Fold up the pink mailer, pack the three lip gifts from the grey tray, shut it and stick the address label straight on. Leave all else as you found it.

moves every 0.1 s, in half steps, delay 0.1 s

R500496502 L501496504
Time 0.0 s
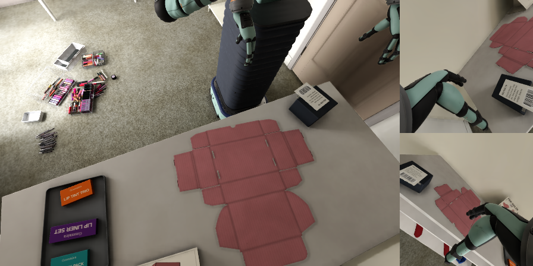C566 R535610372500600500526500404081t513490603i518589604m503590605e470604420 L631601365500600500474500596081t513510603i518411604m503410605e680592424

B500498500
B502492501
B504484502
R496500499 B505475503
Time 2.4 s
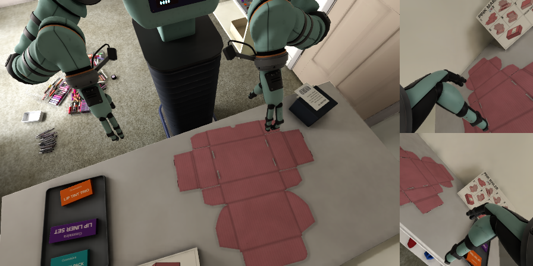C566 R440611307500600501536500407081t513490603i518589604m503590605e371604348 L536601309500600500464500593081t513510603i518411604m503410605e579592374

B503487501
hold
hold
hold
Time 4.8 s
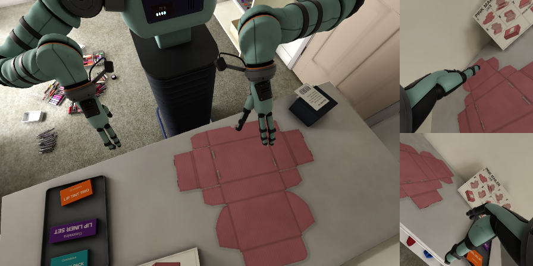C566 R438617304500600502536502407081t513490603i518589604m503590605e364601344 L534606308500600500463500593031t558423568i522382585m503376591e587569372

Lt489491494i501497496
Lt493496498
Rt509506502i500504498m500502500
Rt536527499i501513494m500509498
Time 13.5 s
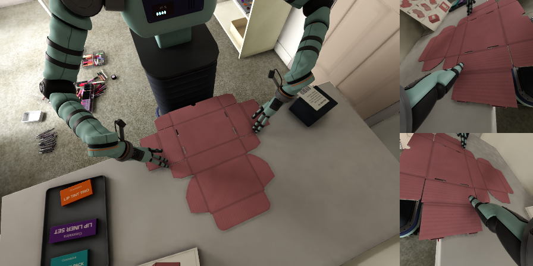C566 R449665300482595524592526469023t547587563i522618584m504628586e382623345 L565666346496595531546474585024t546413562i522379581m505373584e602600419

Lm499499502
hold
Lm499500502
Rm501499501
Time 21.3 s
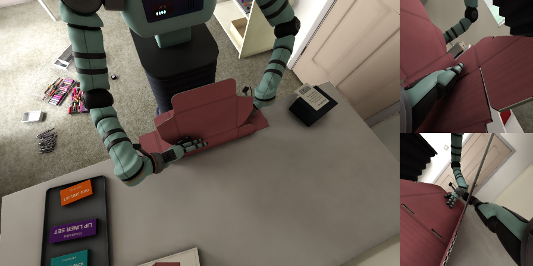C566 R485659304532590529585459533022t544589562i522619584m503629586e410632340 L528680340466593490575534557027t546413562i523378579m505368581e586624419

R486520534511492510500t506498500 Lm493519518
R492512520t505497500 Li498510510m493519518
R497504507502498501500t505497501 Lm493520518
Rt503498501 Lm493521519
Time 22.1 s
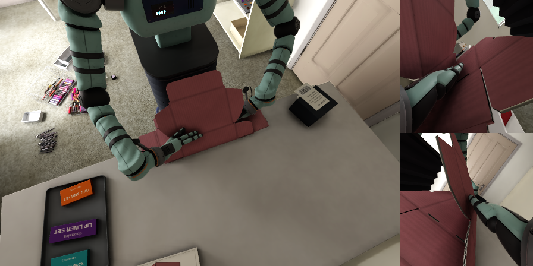C566 R482663310525590537586462535025t550586562i522619584m503629586e409632341 L528679340466593489575534556026t546413562i522379581m504369583e586624419

R518470446487510487500t500500501
R519468432484514485500i500500499 Lm493524519
R514474421484516485500t498500501i501503496 Lm493525520
R507484416485518487500t497501501
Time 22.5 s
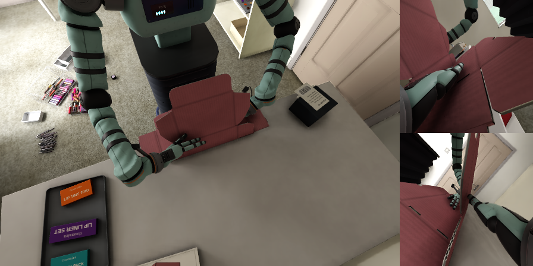C566 R486657298537589525584456532024t550586562i522616587m503629586e413630336 L528679340466593489575534556026t546413562i522380582m504370584e586624419

R499498418488520491500t497501501
R490516422492520494500 Lm493526520
R481532430496516499500i500503496
R475542436497514503500t501500500 Lm493527520
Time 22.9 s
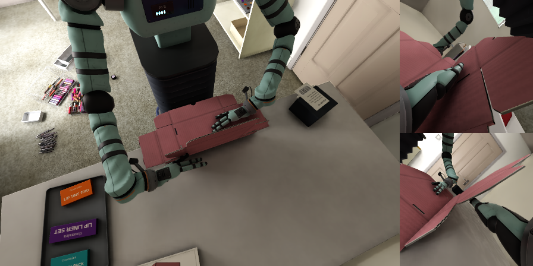C566 R485659280545588514585452523024t547587563i523618585m503629586e419625330 L528679340465593489575535556026t546413562i522380582m504370584e586624420

R467542448496508507500t501500499 L507518503510500491500m493527521
R459536458493498512500 L509518502510502489500
R453524468492488518500t501500499 L510518500510504489500m493527521
R449512477491482525500t499500500 L512518499510508489500
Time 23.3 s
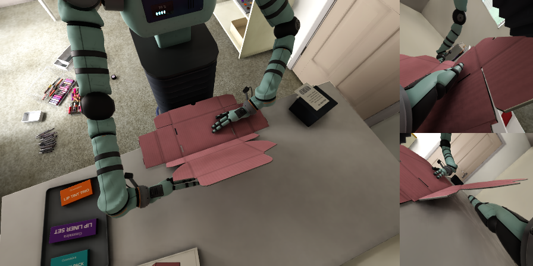C566 R477668269540591510588458523024t547587563i522618585m503629586e424615321 L528679339466593489577534554025t546413562i522380582m504370584e586624418

R452506487492480527500 L512520499510510489500i498508508m493528521
R456504496492480527500 L512520497510510489500i498508507
R467502510491482525500 L512520497510508489500
R481498523493486522500 L512520497510508489500
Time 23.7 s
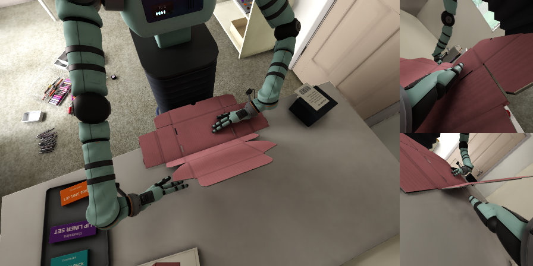C566 R466670267522597508589477539024t547587563i522618584m503629586e423611318 L529679338465593492581534548025t546413562i522380582m503370584e586623415

R486494534494490518500 L512518497509510488500i498507507
R489490542495494514500 L514518497509510488500i498508508
R490486545498498509500 L514520497509508488500m494529521
R488482546499500502500 L511520495509508488500i499507507
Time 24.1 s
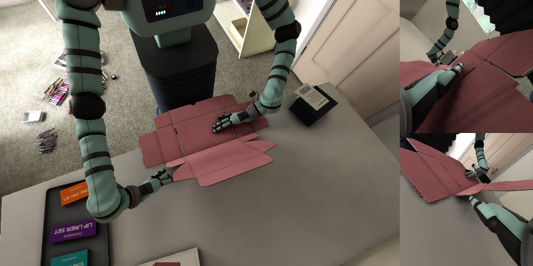C566 R462669274509600504589490545024t546587563i522618584m503629586e412620326 L530679337466594494585534540025t546413562i522380582m503370584e585623411

R488478546500500500500 L511520495509510488500
R493478547 L511520495509510488500i498507507m494530521
R501480549 L511520495509508488500
R512482553i502503496 L512520497509508486500
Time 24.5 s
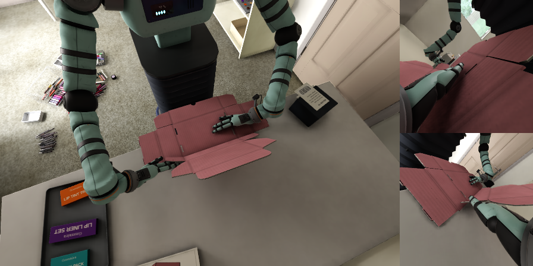C566 R460665285508600504589491545024t546587563i521618585m503629586e402625334 L531679335466594497588533533025t546413562i523380582m503370584e584622407

R524486550i502504495e490518527 L512520497509508486500
R537490545i502503495m501501499e505518521 L510520500509506486500m495531522
R549498532i500502497m502501498 L508520500
R558506517i500500499m502502498
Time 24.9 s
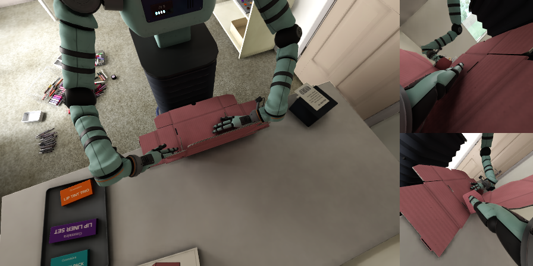C566 R465662295508600504589491545023t546587563i523619583m503627588e402628338 L532679334467594499591532527025t546413562i523380582m503370584e584622404

R554512502m501502497 L507522503
R543516492i500500499m500502497 Lm496531522
R532514486i500500499m500502497 Li498506507m496532522
R522510487i500503496
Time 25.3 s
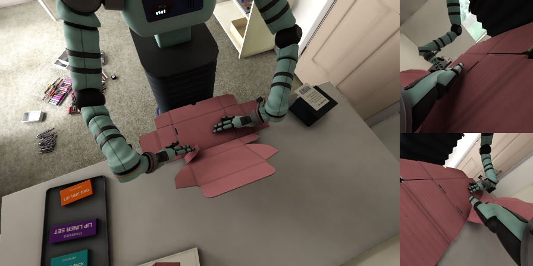C566 R475666295508600505589491545023t546587563i522617586m505629585e410629336 L532679334466594499591533527025t546413562i523380582m503370584e583622404

R513506493m499500500
R505500497m498500500 Li497509508
Li497509509
Li497508508m496532522
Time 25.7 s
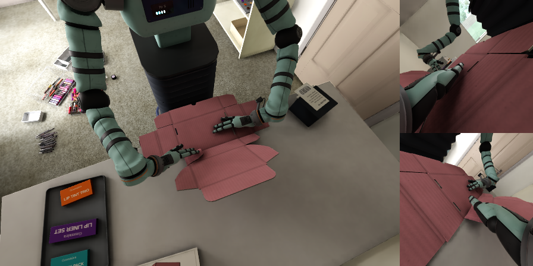C566 R477667294508600504589491545024t546587563i522618585m505629585e411629336 L532679334466594499591533527025t546413562i523380582m503370585e583622404

Rm498500500 Li497506505
Li497505505
R503500497
Rm499500501 Li497506506m497531522
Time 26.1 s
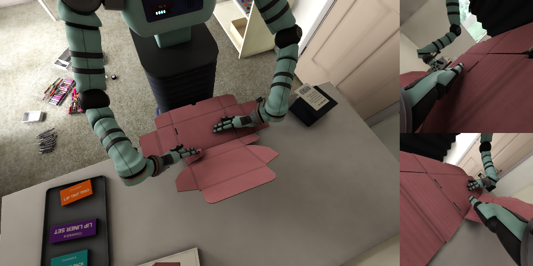C566 R477667294508600504589491545024t546587563i522618585m504629585e411629336 L532679334466594499591533527025t546413562i522380582m503370584e583622404

R503500497
hold
Rm499501499 Li498506505
R502498500m499500500
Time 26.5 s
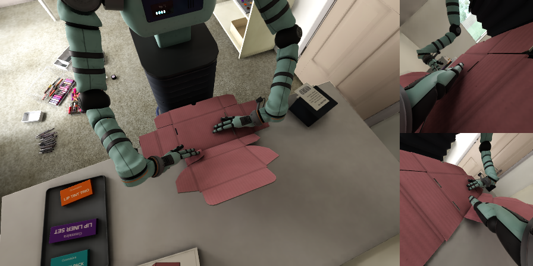C566 R478667293508600504589491545024t546587563i522618585m504629586e412629336 L532679334466594499591533527025t546413562i522380582m503370584e583622404

R501498504
R492498520m499499501
R484500539m499499501 Li497505505
R477500559501506498500m499500500e459528551
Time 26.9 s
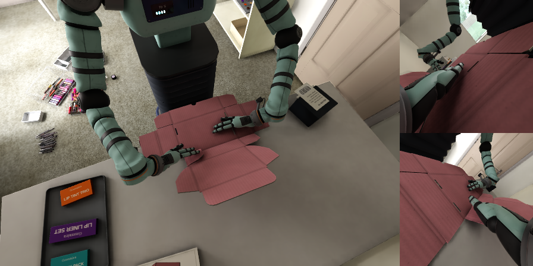C566 R476667297508600504589491545024t546587563i522618585m503629585e408630339 L532679334466594499591533527025t546413562i523380581m504370584e583622404

R473500576503512495500e452534573
R476502590504518491500m501500500e448536592 Li497504505
R480504599505522486500e453534612 Lm496531522
R486510606508522480500e463534630 Li497505506
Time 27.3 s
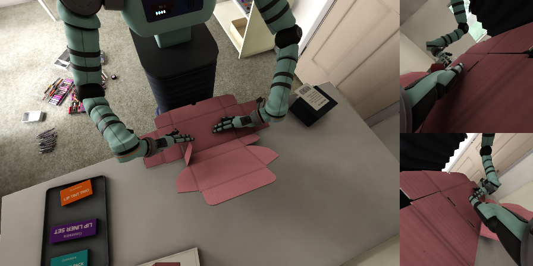C566 R471667314514599504592485535024t546587563i522618584m503629586e397638359 L532679334466594499591533527025t546413562i522380581m504370584e583622404

R490514607508520473500e478528641 Li497506506
R496518606508518471500e492518650
R500522605507516470500e505504651
R504524604507514470500e514492647
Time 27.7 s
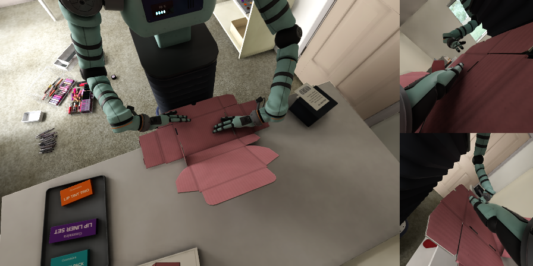C566 R469671338534594506592465520024t546587563i522618584m503629586e394642392 L532679334467594499591532527025t546413562i522380582m503370584e584622404

R507526599506514472500e508478628
R509530588505512476500e500472597 Li498505506
R511538571506508482500e495476565
R514546550504504489500e497488531 Lm497530522
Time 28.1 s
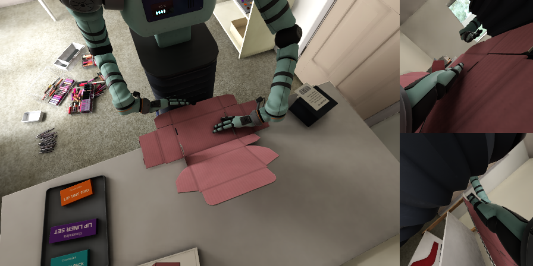C566 R471677359553585505584447509024t546587563i522619584m503629586e395637414 L532679334467594499591532527025t546413562i522379581m503370584e584622404

R517550527e499498502 Li498505505
R519544504e499508478
R523536484i500502497 Lm498530522
R528518471500498500500i500500499 Li499505505
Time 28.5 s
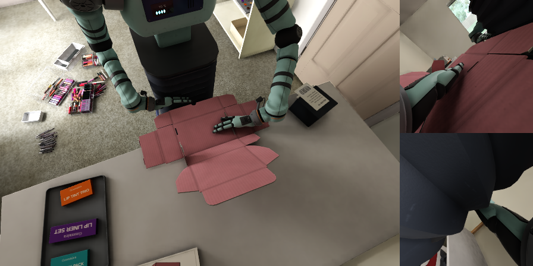C566 R475687363556583505583444508024t546587563i522619584m503629586e396638412 L532679334467594499591532527026t546413562i522379581m503370584e584622404

R531498464
R527476467500498502500i500500499
R524456472i501503496 Lm497531523
R521438476501500506500m500501499
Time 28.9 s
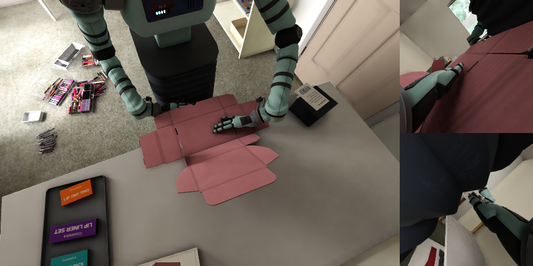C566 R480686357555583505583444509023t546587563i522617586m504629586e397641405 L532679334467594499590532528026t546413562i522380581m503370584e584622404

R519428475501502512500e495504481
R521430466499504521500i500503496m499501498e503508470 Lm499531523
R525436459498508527500m498502497e512512454 Lm500531523
R526450453499510529500e521514442
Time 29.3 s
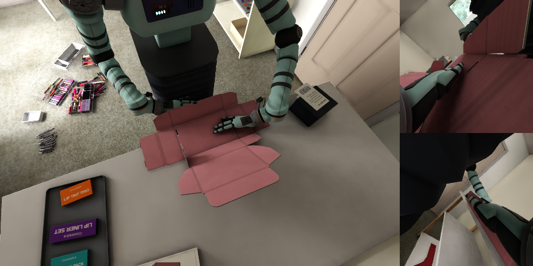C566 R484672351545589503589455508022t546587563i522618585m507624591e398643398 L532679334466594499590533528025t546413562i521380581m502370584e584622404

R523466449501510529500m496504495e528516436 Li500505505
R517482451502508524500m495505494e529512442 Li501505505
R513494458501506520500m494507493 Lm501532522
R509500467500504516500m492506493
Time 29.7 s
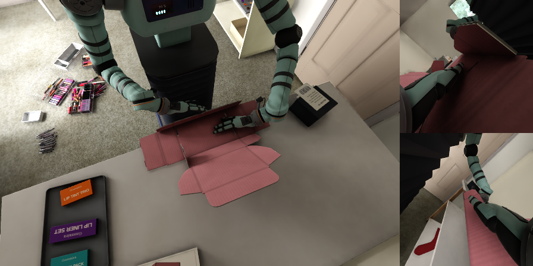C566 R488667342527596501596473504022t546587563i522618585m511625588e404645386 L533679334466594499590533529025t546413562i522380582m502370584e584622404

R507502478500504510500m491505495 Li501505505m501532523
R503502487m490504495 L501522506509502486500
Rm490504496
Rm490502497
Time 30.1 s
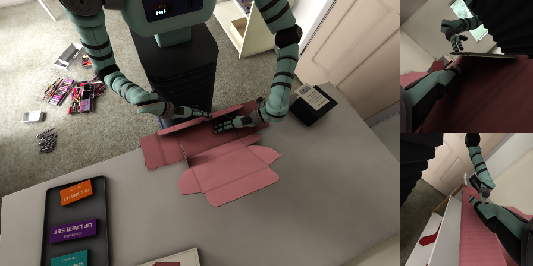C566 R489667338521598500598479503025t546587563i522618584m509630583e405645382 L533679334466594499590533529025t546413562i522380582m503370584e584622404

Rm489501498
Rm489500499
R500498500502502500500m488500499
R494496510503502493500m488499501
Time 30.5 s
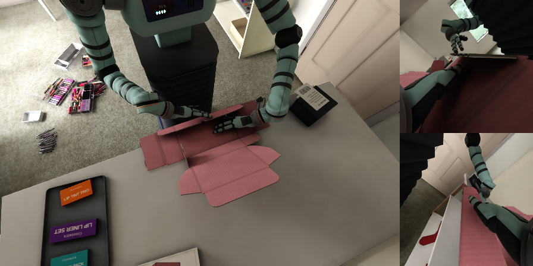C566 R489667339521598500598479504025t546587563i522618584m505632582e405645382 L533679334466594500590533529025t546413562i522380582m503370584e584622404

R487498524503502487500m490498502 Lm501532523
R477500534501500479500m493498501
R466502539501496477500m494498502e461486561
R451504536502496481500m497497504e453480554
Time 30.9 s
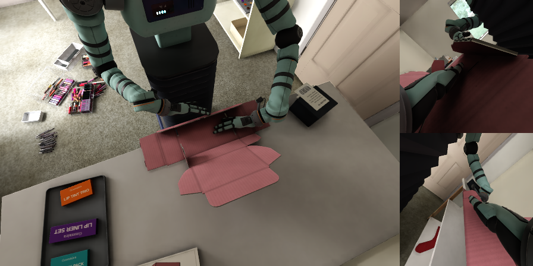C566 R486667344533594501594467505026t546587563i522618584m496632581e398643392 L533679333466594500590533529025t546413562i523380581m504370584e584622404

R436502532502494489500m499497504e442474542
R423496522501492498500m501497503e433470522
R416488510499490506500m504499501e428466501
R412484492499486515500m507500500e426464474
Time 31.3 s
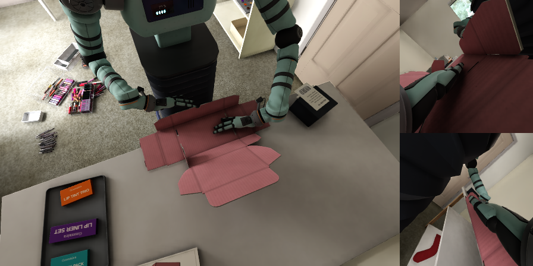C566 R471667350538592503592461510024t546587563i522619584m495628586e384637398 L533679333466594500590533529025t546413562i523380581m504370584e584622404

R412480478500484516500m507501500
R417478464498484517500m505500500
R422478459498484517500i500500499
R436482464499486515500e455462451
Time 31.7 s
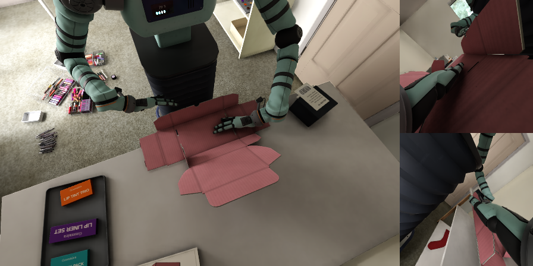C566 R452663345527596505594473521024t546587563i522619584m503629586e369627386 L533679333466594500590533529025t546413562i523380582m504370584e584622404

R452486472498490511500e472472468
R476492485499494506500i501503496e486484483
R493496496 Li499504505
hold
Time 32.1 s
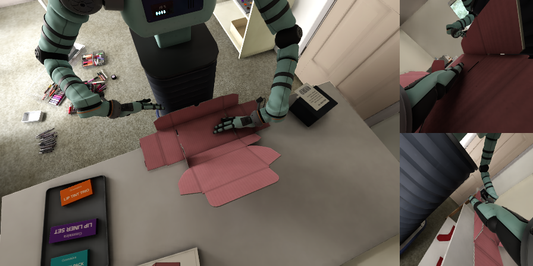C566 R443660340520598506594479527023t546587563i522617586m503628585e365623381 L533679333466594500590533529025t546413562i523380582m504370584e583621404

Ri500503496
R502498500 Li499504505
hold
Rt504498501i500501499m500500501 Li499505506
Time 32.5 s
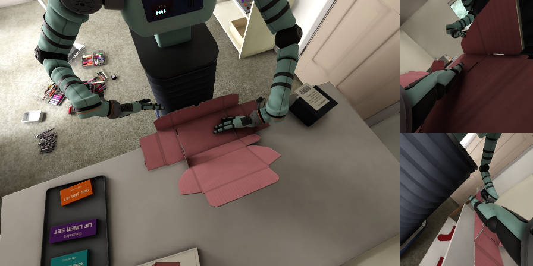C566 R443660340520598506594479527024t546587563i522618585m503628585e365623381 L533679333466594500590533529026t546413562i522379582m504370584e583621404

Rt517482510i499493506m500494506 Li500504504
Rt517458526i497482514m500482514 Li499507508
Rt497434537i496478516m500471516 Li500504504
Rt460423532i497479513m500471512 Li499505505
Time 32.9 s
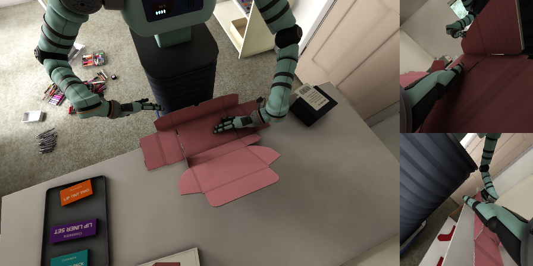C566 R443660340520598506594479527037t564563579i520607594m503617595e365623381 L533679333466594500590533529025t546413562i522380582m504370584e583621404

Rt454443519m500478507 Li499505505
Rt462464504i499492504 Li500504504
Rt480483497 Li500503503
Rt492494499i500498501
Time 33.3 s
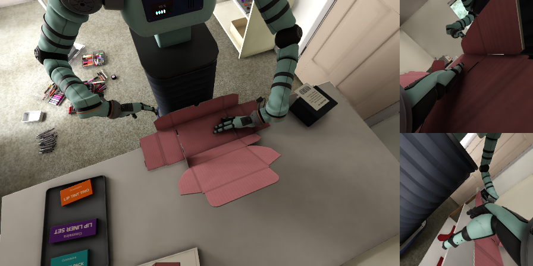C566 R443660340520598506594479527081t519495605i518590604m503591605e365623381 L533679333466594500590533529025t546413562i522380582m504370584e583621404

R504498499t496505500i500494501m500493500
R505498497499498502500t499511501i500491501m500488500
R509498496499496502500t499505500i500493501m500489500
R511498495499496502500t500503500i500495500m500495500
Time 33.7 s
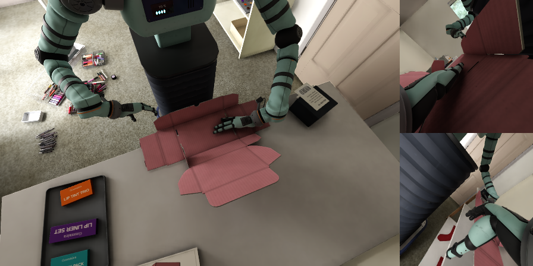C566 R444660339519598506594480528070t513499605i518582605m503582605e366623380 L533679333466594500590533529025t546413562i523380581m504370584e583621404

R512498491499496504500t500499500i500499500m500501500
R515500486499496504500t500508501i500494501m500498500
R517500477t500501500i500498500
R519500469500498500500t500505500i500496500
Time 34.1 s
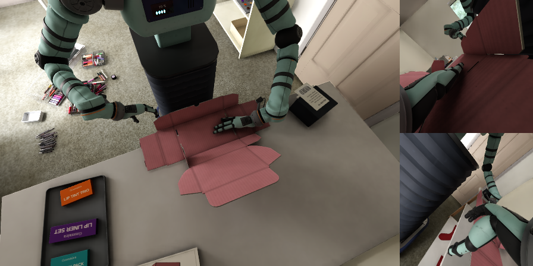C566 R447661337516598505593483531063t513503605i518577606m503579605e368624374 L533679333466594500590533529025t546413562i523380581m504370584e583621404

R522500462t501516499i500490500m500494499
R522498456t500499500i500501500m500499500
R526494455t500495499i500503499e526510455
R531492458i500505499m500502500e531512456
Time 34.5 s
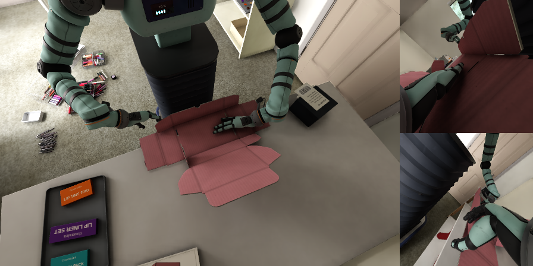C566 R452661328517598506593482532052t513509605i518573606m504575605e373626364 L533679333466594500590533529025t546413562i523380581m504370584e584622404

R539490466m500502500e533510457
R547488474e533508459
R556488485m499503500e539512466
R563492497e543516473 Li499503503
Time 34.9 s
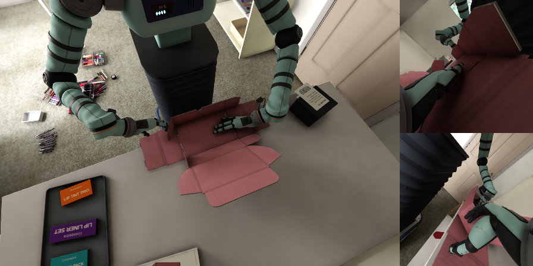C566 R461659322516598506593483532061t513502604i518576605m504575605e381629355 L533679333466594500590533529026t546413562i523380581m504370584e584622404

R560498510e541518484
R555504522m499502500e534520496
R542506531m500501500e527518508
R527508535m500499500
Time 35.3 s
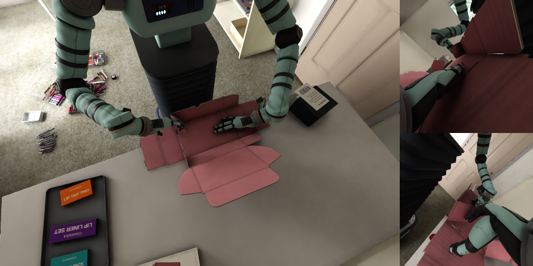C566 R473660325516599506593483532062t513502604i518575605m503578605e388632354 L533679333466594500590533529026t546413562i523379581m504370584e584622404

R516508531 Li499503504
R508508525i500502500
R504504516 L501520506
Li499503503
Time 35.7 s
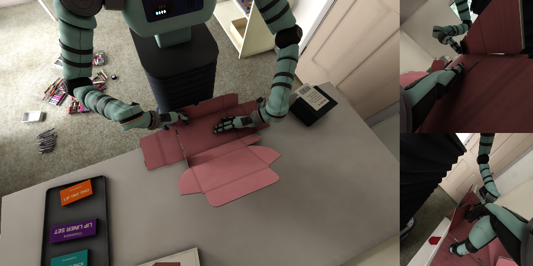C566 R476662331516598505593483532062t513502604i517576605m503577605e389634358 L533679333466594500590533529026t546413562i522379581m504370584e584622404

Li499504504
Li499503503
Ri501501501
hold
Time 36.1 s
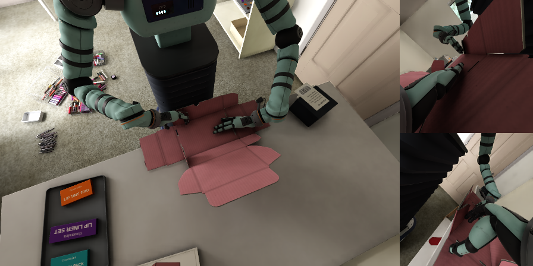C566 R476662331517598506593483532062t513502604i517577605m503577605e389634358 L533679333466594500590533529026t546413562i523379581m504370584e584621404

hold
R499500502
hold
Ri500499499
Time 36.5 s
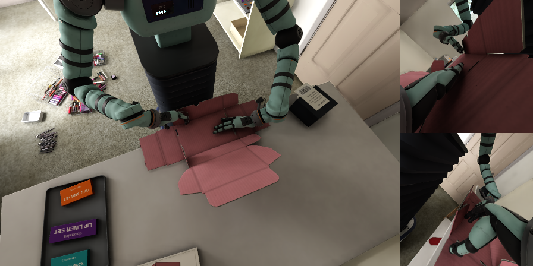C566 R476662331517598506593482532062t513502604i518578606m503577605e389634358 L533679333466594500590533529026t546413562i523379581m504370584e584621404

hold
hold
Li499504504m500533523
R501498496
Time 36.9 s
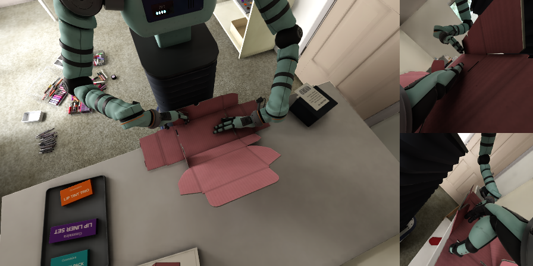C566 R476662331517598506593483532062t513502604i518577605m503577605e389634358 L533679333466594500590533529026t546413562i523379581m504370584e584621404

R504498481500500502500
R505498462499500504500
R509498444498502509500 Lm500532523
R516498437495502514500e535488447
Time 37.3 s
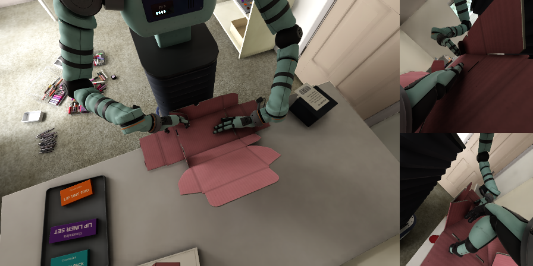C566 R477662324513599505594486532062t513502604i518576605m503577605e392633351 L533679333466594500590532529025t546413562i522380581m504370584e584621404

R523496441494504518500e541488447
R529494456494504518500
R536496479495502514500
R545500500496502507500
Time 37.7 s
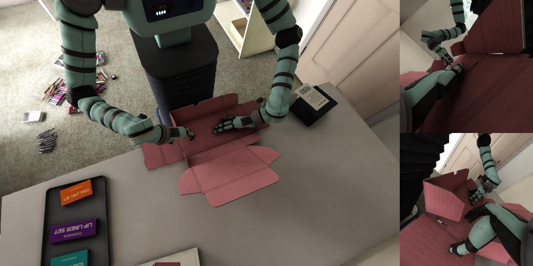C566 R483662314501600501595499530062t513502604i518576605m503577605e401630341 L533679333466594500590533529025t546413562i523380581m504370584e584621404

R553502514
R553502522 L502518508
R549502525500500500500 L501506506507502486500m499532523
R543504525e535512508 L502494501
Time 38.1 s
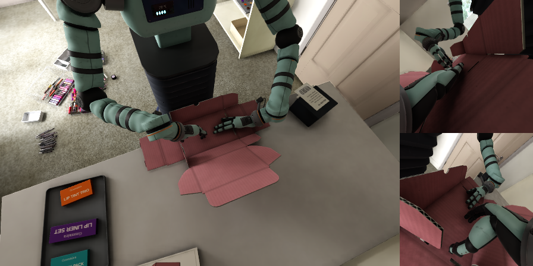C566 R495663318500600500595500530062t513502604i518576605m503577605e409632340 L533678333467594500590532529024t546413562i522381583m503371586e584621404

R532508521 L509480502i499503503m500531521
R521510518 L516468507i500498498m500529518
R513514511 L525464510505494486500i501497497m499523513
R506518509 L530462515503486485500i501497497m499513507
